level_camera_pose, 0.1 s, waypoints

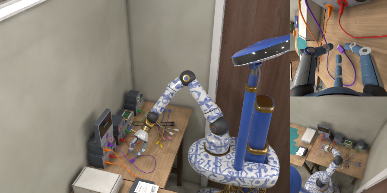R -132 1296 1393, -52 66 -53, 47 75 47, 33, tips 0 -24 147, 21 12 147, -21 12 146. Base. Camera 2189, -2 54 84, 100 4 0
R467824598448566447547575547033t500500500i500500500m500500500 B500500500

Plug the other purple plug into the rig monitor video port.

R467827595448566446547575547032t500501500i499500500
